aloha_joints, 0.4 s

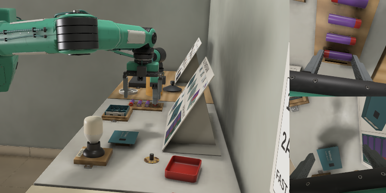R joints 101 50 -102 101 -84 85 -17, 595 -274 152, 0 0 -100, 92 -39 0, 110. L joints 85 8 -98 51 -89 81 21, 753 49 41, 0 1 -100, 39 92 1, 64. Torso joints 587. Camera 265 -1423 460, 27 93 -25, 96 -28 2
[1.489, 0.137, -1.704, 0.890, -1.554, 1.406, 0.359, 0.58, 1.758, 0.872, -1.782, 1.767, -1.470, 1.482, -0.294, 1.00, 0.587]

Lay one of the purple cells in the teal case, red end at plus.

[1.558, 0.183, -1.716, 1.060, -1.521, 1.436, 0.477, 0.49, 1.757, 0.873, -1.782, 1.768, -1.471, 1.481, -0.294, 1.00, 0.588]
